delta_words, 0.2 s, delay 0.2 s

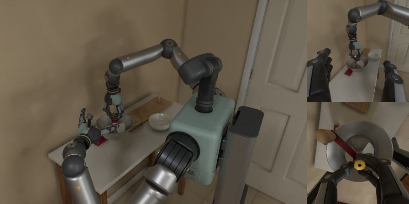R -184 795 1236, 0 100 1, 98 0 -19, 25, tips 0 -17 143, 23 5 142, 0 25 147, -23 6 142. L -203 632 944, 18 7 98, 96 21 -19, 126, tips 0 76 145, 23 -74 147, 0 -74 147, -23 -74 147. Base. Camera 1010, 2 49 87, 100 -4 0

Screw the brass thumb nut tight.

R right 3 away 1 cw 52 close 15t500524489i500500500m500473491r500499499 L right 1 B500500500
